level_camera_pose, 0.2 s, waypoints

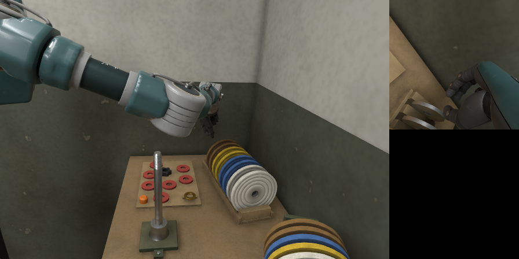R 77 369 924, 32 94 9, -27 0 96, 14, tips 16 32 124, 24 60 125, 6 62 125, -10 40 66, -21 39 60. Base. Camera 527, 1 36 93, 100 -4 0
R519592481532594509473500596014t500500500i500500500m500500500r500500500l500500500 B500500500

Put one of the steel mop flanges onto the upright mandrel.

R519593481532594509473500596008t500505499i500498500m500497500l500500499
